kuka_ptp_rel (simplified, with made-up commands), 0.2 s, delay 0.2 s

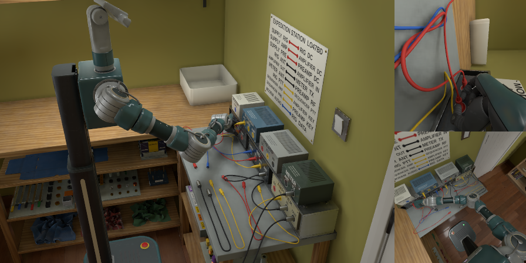R joints 55 10 -79 69 43 -24 -42, 639 174 40, 72 9 -69, -8 100 4, 3, tips 21 33 107, 18 57 108, 7 46 62, -10 43 56, -22 42 51. Torso joints 728. Base. Camera 72 -1411 1031, 19 84 -51, 97 -23 -1

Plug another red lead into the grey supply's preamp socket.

PTP_REL {A1 -0.53, A2 0.07, A3 0.41, A4 0.63, A5 -1.18, A6 -0.40, A7 0.60}
GRIP(10.5)
SET_thumb({thumb_x -1.9, thumb_y -11.6, thumb_z 4.6})
SET_index({index_x -2.0, index_y 11.8, index_z 3.5})
SET_middle({middle_x 0.0, middle_y -1.9, middle_z 4.4})
SET_ring({ring_x 0.1, ring_y -1.0, ring_z 3.7})
SET_little({little_x 0.4, little_y -1.3, little_z 5.1})
SET_base({forward 0.4, left 0.0, turn_left -0.04})
